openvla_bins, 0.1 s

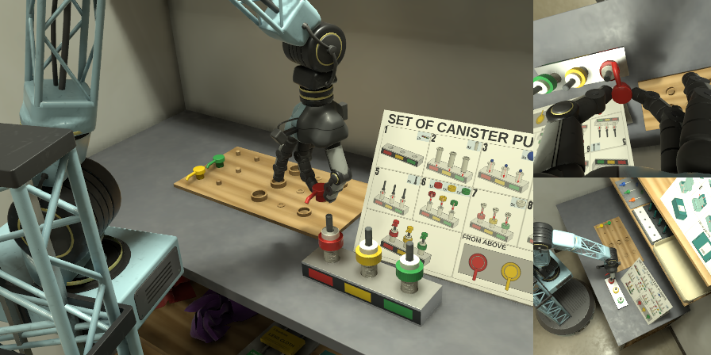R 104 16 1204, 9 87 48, -57 -36 74, 25, tips 0 -25 175, 30 98 175, 0 23 178, -30 95 176. Camera 1637, -10 -87 -48

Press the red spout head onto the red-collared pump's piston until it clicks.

129 130 126 128 129 129 17 128 128 128 128 128 128 128 128 128 128 128 128
